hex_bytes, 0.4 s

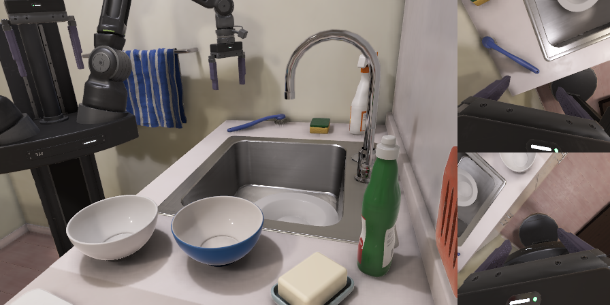R -416 65 769, 1 100 0, -82 1 -57, 110. L -14 207 1200, 0 100 0, -82 0 -57, 110. Camera 560, -3 37 93, 100 7 0

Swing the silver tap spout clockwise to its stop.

7FB7FE8048008008000008BA8477E48038377E15D1
